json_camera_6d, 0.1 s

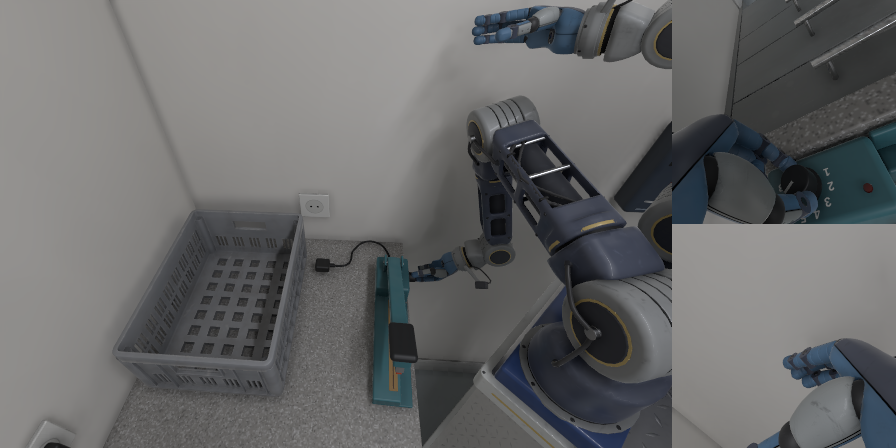R 230 -289 487, -99 9 13, 4 -62 78, 81, tips 13 -10 103, 18 89 104, 3 90 105, -11 90 102. L 209 141 879, -98 14 -10, 2 -43 -90, 11, tips 12 -23 104, 13 -56 105, 5 -38 53, -8 -36 47. Camera 753, -1 -71 -70
{"right": {"position": [0.230, -0.289, 0.487], "rotation": [-0.154, -0.775, -0.613, 0.044, -0.625, 0.780], "gripper": 0.081, "thumb": [0.013, -0.010, 0.103], "index": [0.018, 0.089, 0.104], "middle": [0.003, 0.090, 0.105], "ring": [-0.011, 0.090, 0.102]}, "left": {"position": [0.209, 0.141, 0.879], "rotation": [0.172, 0.889, -0.425, 0.023, -0.435, -0.900], "gripper": 0.011, "thumb": [0.012, -0.023, 0.104], "index": [0.013, -0.056, 0.105], "middle": [0.005, -0.038, 0.053], "ring": [-0.008, -0.036, 0.047]}}

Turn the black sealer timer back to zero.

{"right": {"position": [0.230, -0.289, 0.488], "rotation": [-0.154, -0.775, -0.613, 0.044, -0.625, 0.779], "gripper": 0.081, "thumb": [0.013, -0.010, 0.103], "index": [0.018, 0.089, 0.104], "middle": [0.003, 0.090, 0.105], "ring": [-0.011, 0.090, 0.102]}, "left": {"position": [0.209, 0.140, 0.879], "rotation": [0.282, 0.956, -0.083, 0.046, -0.100, -0.994], "gripper": 0.000, "thumb": [0.014, -0.035, 0.101], "index": [0.015, -0.043, 0.101], "middle": [0.005, -0.038, 0.053], "ring": [-0.008, -0.036, 0.047]}}
